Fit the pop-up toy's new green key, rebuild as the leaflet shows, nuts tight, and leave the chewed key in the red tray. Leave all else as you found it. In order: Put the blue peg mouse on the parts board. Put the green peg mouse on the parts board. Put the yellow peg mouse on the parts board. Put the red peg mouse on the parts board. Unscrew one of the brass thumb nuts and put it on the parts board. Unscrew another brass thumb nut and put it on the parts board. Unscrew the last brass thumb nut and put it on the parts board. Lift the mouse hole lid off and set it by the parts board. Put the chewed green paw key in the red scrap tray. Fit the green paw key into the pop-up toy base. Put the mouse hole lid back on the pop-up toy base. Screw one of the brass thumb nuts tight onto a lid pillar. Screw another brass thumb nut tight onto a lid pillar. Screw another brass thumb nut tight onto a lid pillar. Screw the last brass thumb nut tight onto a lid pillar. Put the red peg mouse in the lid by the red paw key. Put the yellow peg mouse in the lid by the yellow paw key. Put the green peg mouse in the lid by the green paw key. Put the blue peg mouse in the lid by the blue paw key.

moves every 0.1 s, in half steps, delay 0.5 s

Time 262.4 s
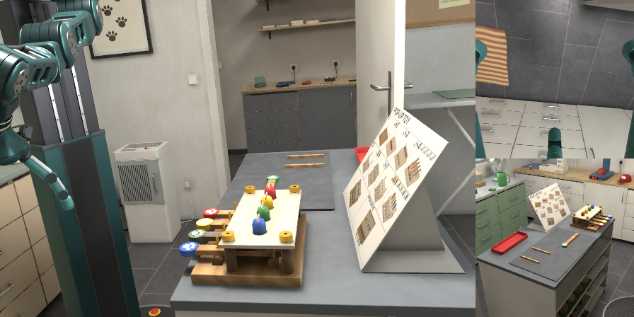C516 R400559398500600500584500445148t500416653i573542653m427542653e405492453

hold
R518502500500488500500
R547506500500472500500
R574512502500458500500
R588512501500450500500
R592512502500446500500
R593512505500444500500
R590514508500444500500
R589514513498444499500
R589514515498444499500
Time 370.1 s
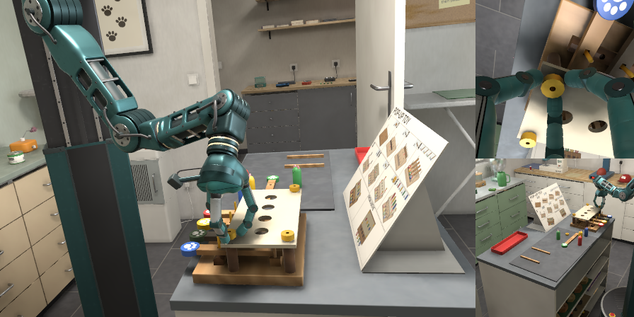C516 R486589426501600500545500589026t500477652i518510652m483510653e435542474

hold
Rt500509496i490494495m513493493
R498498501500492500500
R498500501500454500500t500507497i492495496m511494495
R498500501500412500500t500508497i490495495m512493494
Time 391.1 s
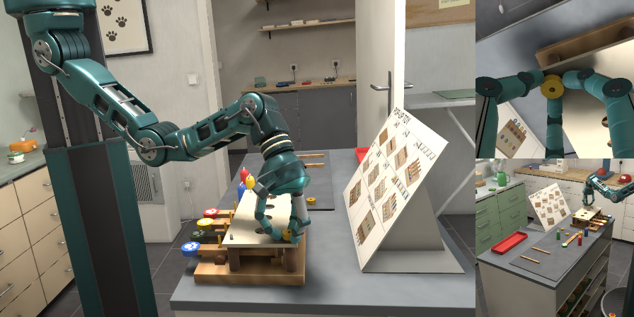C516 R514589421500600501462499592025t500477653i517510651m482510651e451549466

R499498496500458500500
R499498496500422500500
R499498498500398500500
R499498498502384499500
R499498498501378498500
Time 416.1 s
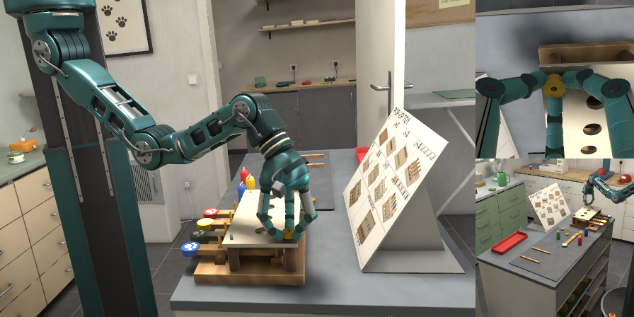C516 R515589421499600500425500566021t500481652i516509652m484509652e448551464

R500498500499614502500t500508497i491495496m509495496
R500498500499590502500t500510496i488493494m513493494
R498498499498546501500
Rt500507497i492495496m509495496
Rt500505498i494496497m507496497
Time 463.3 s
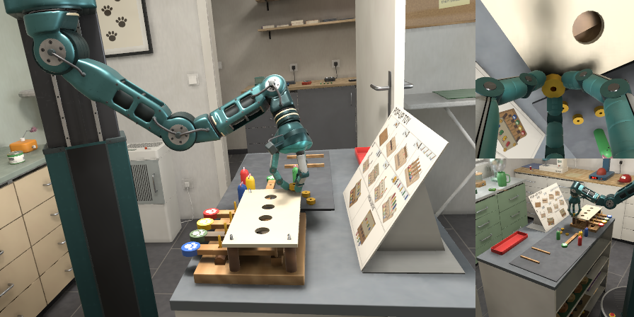C516 R526589483499600501454499589019t500480652i515509652m485509652e456552497

R501500502501568502500t500498500i501501500m499501500
R501502502501602502500t500497499i501501499m499501499
R500500500498614501500t500497500i502501499m498501499
R500500500498616501500t500497500i502501500
R500500500498616501500t500499500
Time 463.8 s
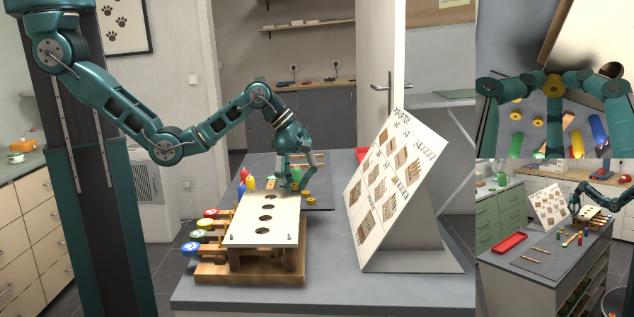C516 R526589483500600500404500527021t500480652i516509652m484509652e449558492

R500500500499616502500t500503501i497499501m502499501
R500498500499614502500
R499498498498590501500t500504500i496498500
R499498498498546501500t500505500m503498500
R498500501500488500500t500504499i495497498m504498498
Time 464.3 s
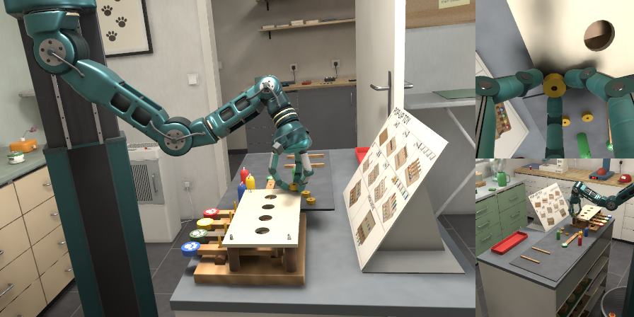C516 R526589483500600501454499589027t500476652i519511652m482510651e456552497

R500500500502432499500t500507497i491495495m509495495
R498500501500398500500t500509495i487493493m512493493
R498498501500386500500m511494494
R500498500500386500500
R499498498499386498500t500509496i490494495
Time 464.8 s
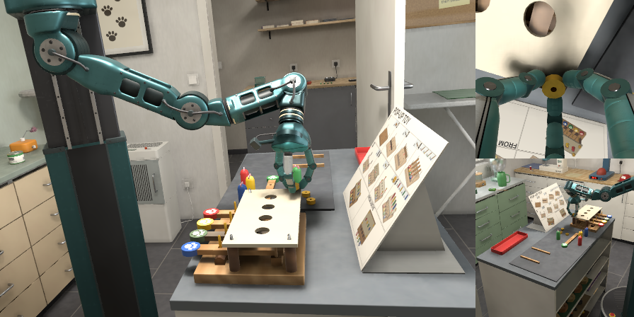C516 R526589483500600500535500594023t500479653i516509653m483510653e467537498

R499498498499384498500m510494495
R500498500501386498500
R502498499501412498500t500505498i495497497m505497498
R502498499501456498500t500501500i499500500m499500500
R502498499500512500500t500499500i501500500
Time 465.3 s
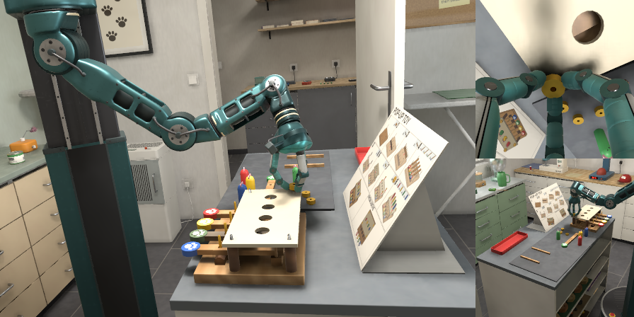C516 R526589483499600501454499589019t500480652i515509652m485509651e456552497

R501500502501568502500t500498500i501501500m499501500
R501500502501602502500t500497499i501501499m499501499
R500500500498614501500t500497500i502501500m498501500
R500500500498616501500t500497500i502501500m498501500
R500500500499616502500t500499500
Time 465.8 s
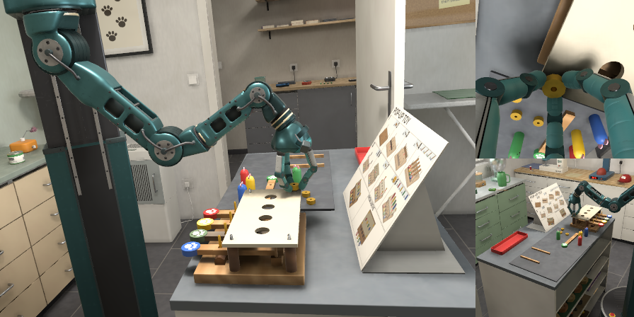C516 R526589483500600500404500527021t500480652i516509652m484509652e449558492

R499500498499616502500t500504500i496498500m503498500
R500500500499616502500t500504500m503498500
R498498501498590501500t500504500
R499498498498546501500t500499500i499499499m499500500
R499500498500490500500t500503498i495497497m505497497
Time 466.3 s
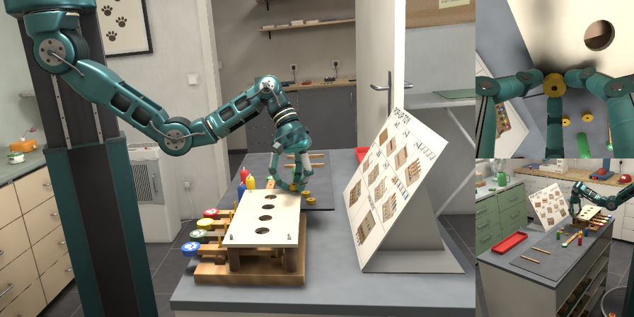C516 R526588483500600501454499589027t500476652i519511652m482510652e456552497

R500500500500432500500t500507497i491495495m510494495
R498500501500396500500t500506498i492495496m508496497
R498498499500386500500t500506498i492495496
R498498499500386500500t500507497i491495495m507496496
R499498498499386498500t500508497i490494495m509495496
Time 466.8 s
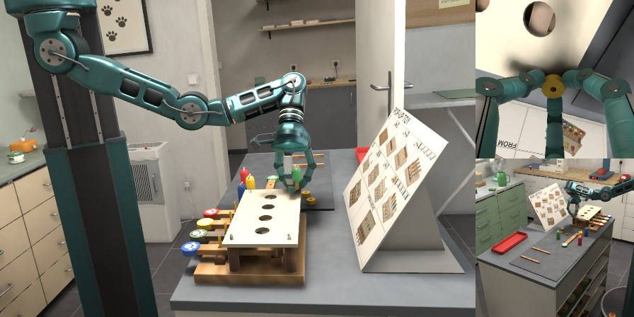C516 R526589483500600500534500594023t500479652i516509653m483510652e467537498

R499498498499386498500i489493494m509495495
R499498498501386498500
R502498499501410498500t500504499i494497498m505497498
R502498499499456498500t500500499i501500500m500500501
R502498499500514500500t500499500m499500500
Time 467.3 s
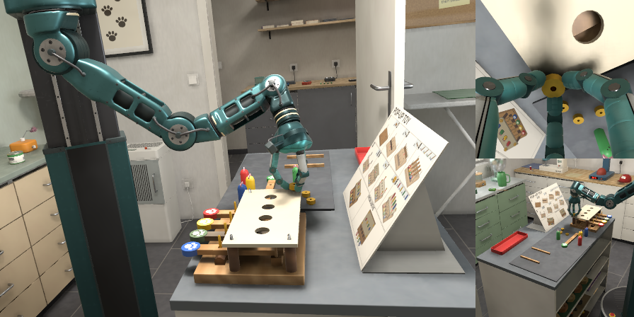C516 R526589483499600501454499589020t500480652i515509652m485509651e456552497

R500500500501570502500t500498500i501501500m499501500
R501500502501606502500t500502499i496497498m504498498
R500500500501618502500t500507498i491495496m509495496
R500500500498594501500t500511496i487492494m513493494
R500500500496548501500
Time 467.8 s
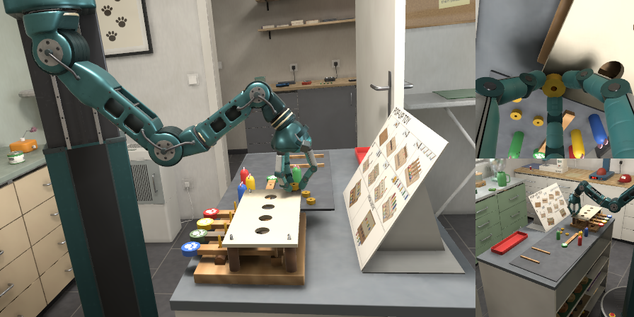C516 R526588483500600500404500527021t500480652i516509652m485509652e449558492

R500500500498514501500
Rt500505498i491495496m507496497
hold
R498500501500474500500
R498500501500428500500
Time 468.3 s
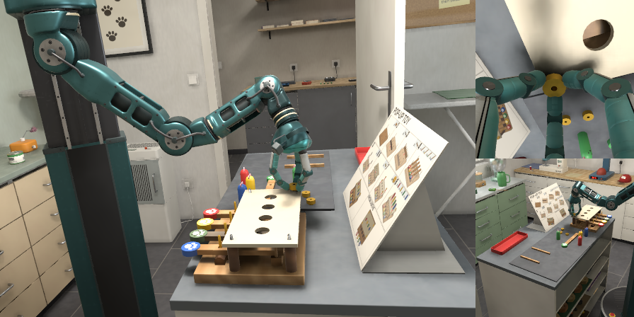C516 R526588483500600501452499588020t500480652i516509652m485509651e455552497

R498500499500394500500
R498500499500382500500
R499500498500408500500t500503499i495497498m504498498
R499500498501454498500t500501500i501500500m501500500
R500500500502512499500t500499500m499500500
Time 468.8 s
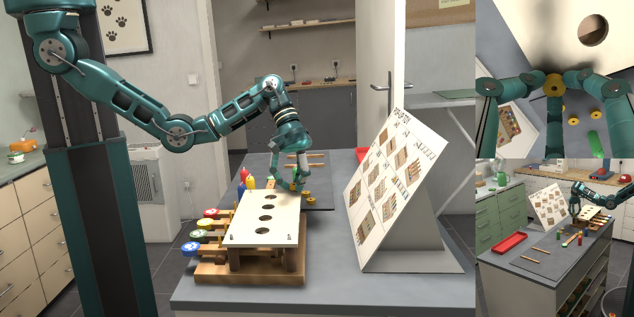C516 R526588483500600500452500588020t500480652i516509652m485509652e455552497

R500502500500566500500t500498500i501501500m499501500
R500502500501602502500t500497500i502501500m498501500
R500500500500614500500t500497500i502501500m498501500
R502498499498616501500t500499500m498501500
R502498499498614501500
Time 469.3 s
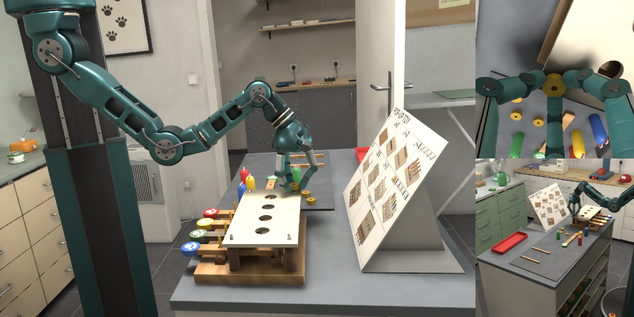C516 R526588483500600500404500528022t500479652i516509652m485509652e449558492

R502498499498614501500t500504500i496498500m503498500
R501500502498614501500t500504500
R500498500498590501500t500504500
R499498498499546502500t500501500i499499500m501499500
R500500500501488502500t500504498i495497497m505497497
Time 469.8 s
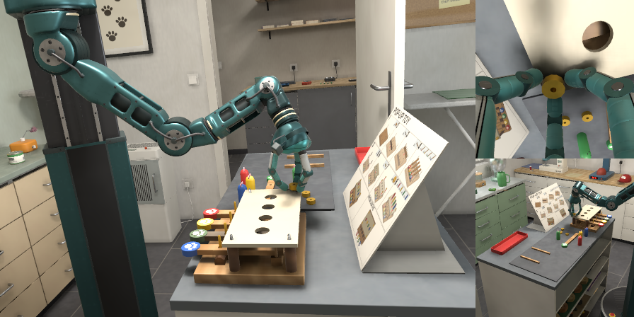C516 R526589483500600501455499589028t500476652i519511652m482510652e456552497

R500500500502432499500t500506497i491495495m509495495
R498500501502398499500t500505498i492495496m508496496
R498498501499386498500t500505498i492495496m508496496
R500498500499384498500t500506498i491495496m509495496
R500500500499384498500t500507497i490494495m510494495
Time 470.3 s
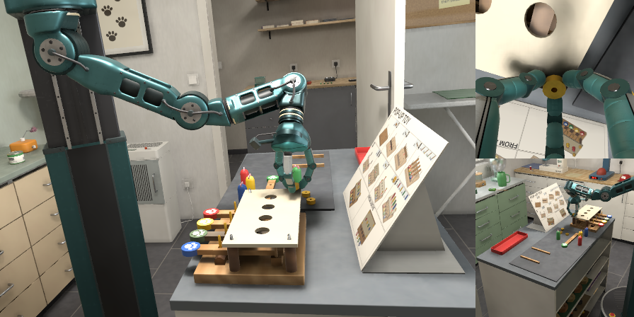C516 R526588483500600500535500594023t500479652i517510653m483510653e467537498

R498500501500386500500t500508496i488493494m511494494
R498500501500388500500
R500496500501410498500
R500494500501454498500t500508497m511494495
R500494500
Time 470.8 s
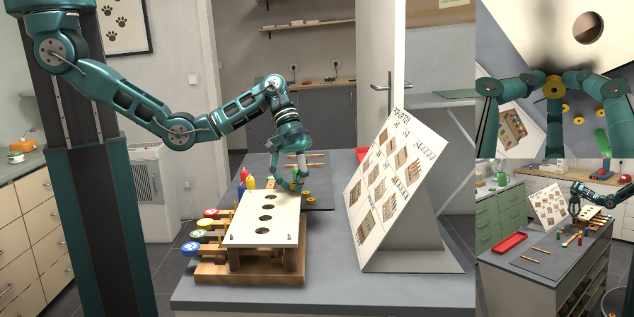C516 R526588483499600501454499589020t500480652i515509652m484509652e456552497

R500496500t500506498i490494495m509495496
Rt500504498i492496496m508496496
hold
Rt500505498
R499478504499502496500
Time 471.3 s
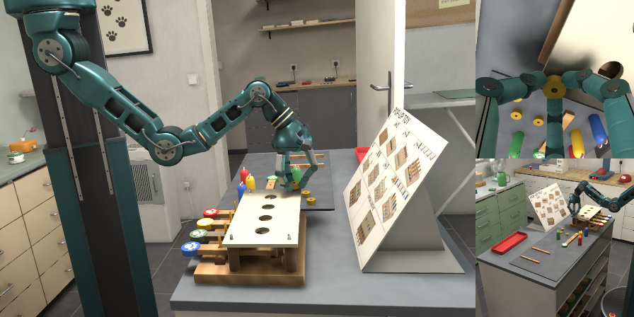C516 R526588483500600500404500527020t500481651i515509652m484509652e449558492

R498440509499506488500
R497436534500520485500
R497468571503540495500
R500516594505552503500t500507497i490494495m510495495
R503554593504552507500i489494494m511494495
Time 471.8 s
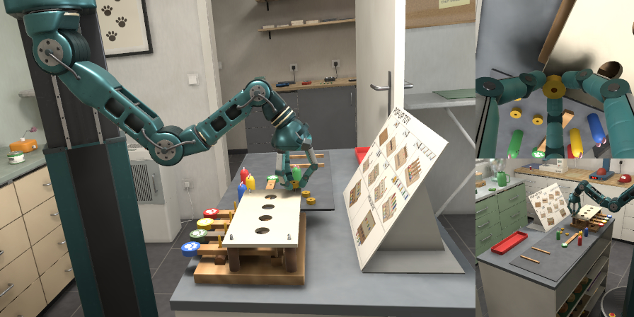C516 R526587483500600500404500527020t500480651i515509652m484509652e450558492

R502582579502546508500t500508497
R502596564500538506500i489493494m511494494
R499600548499528504500m512494494
R499594532501518504500m512494494
R499580517501510502500
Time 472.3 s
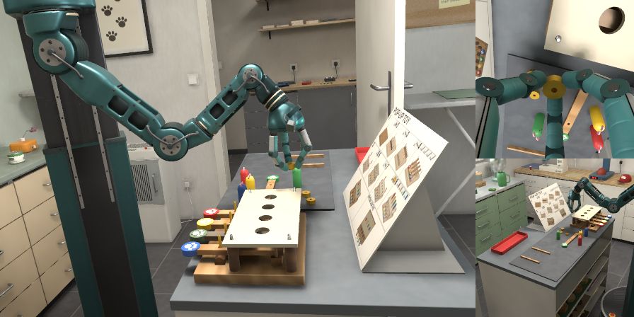C516 R526579495506600501413505550020t500480652i515509652m484509652e451557500

R500558508
R501534502
hold
R499502498t500505498i493496497m508496497
Rm508496497
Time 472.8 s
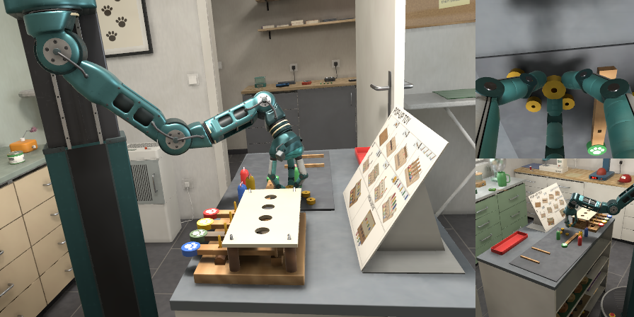C516 R526603511501600500433500574020t500481652i515509652m484509652e451556509

Rm508496497
Rt500502499i496498498m504498498
R500502500500502500500t500501500i499500500m501500500
Rt500499500i501500500m499500500
R500502500500500500500t500499500i501501500m499501500
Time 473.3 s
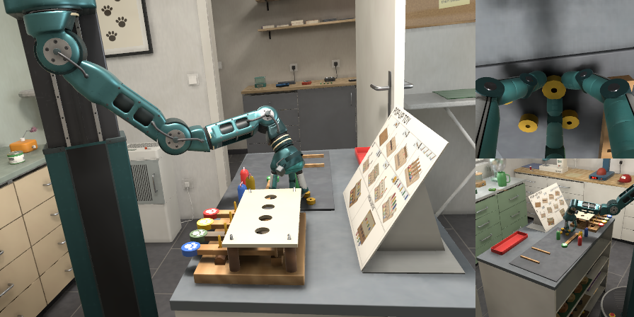C516 R527611512501600500434500575020t500481652i515509652m484509652e450556510

R498494501t500498500i502501500m498501500
R498478499t500497500i503502500m497502500
R496452509500492500500t500496500i504503500m496503500
R491428527500480500500t500490500i510506500m491505500
R481424557500462500500t500485500i514508500m487507500
R473438587501444502500t500482500i516509500m484509500
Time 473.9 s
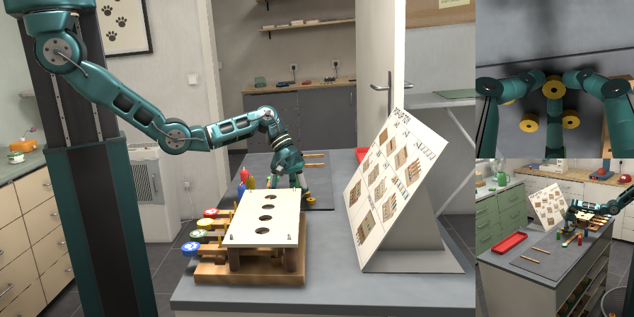C516 R527611512501600500434500575023t500479652i516509652m483510652e450556510

R465452605499430502500t500482500i517510500m483510500
R464458614500424500500t500482500i517510500m483510500
R462464615500424500500t500482500i517510500m483510500
R462464615501424502500t500482500i517510500m483510500
R465464610501426502500t500485500i514508500m486508500
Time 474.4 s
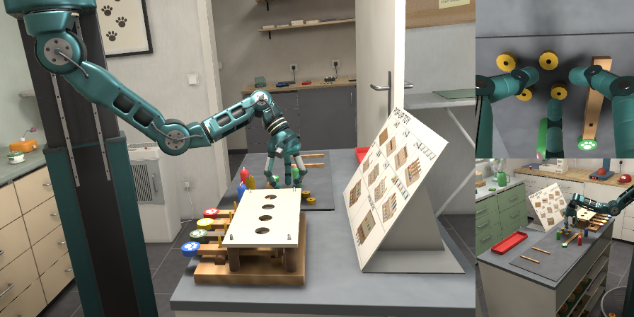C516 R525598518501600500424501565044t500469652i526515652m474515652e449557512

R467466605502430501500t500491500
R474476578502448501500
R488488537502474499500
hold
R501500498
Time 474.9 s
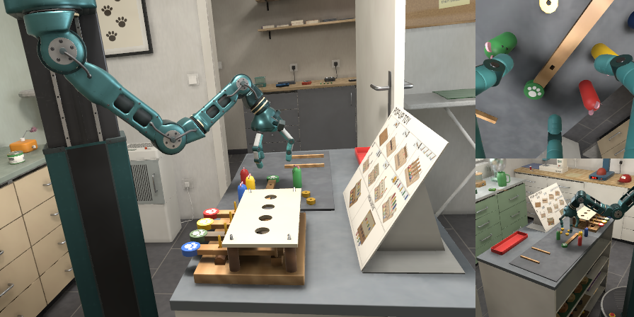C516 R515587547500600499400500504101t500440652i551529653m449529653e444558522

hold
B499500495
B496500481
R499500498 B492500461
B490500446
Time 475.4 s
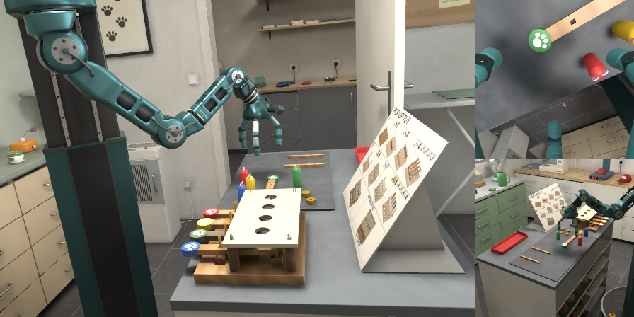C516 R510582563500600500406500466120t500431653i559534652m441534653e443556527

R499500498 B489501443
B491500454
B495500473
B503500484
R500500500 B515500481
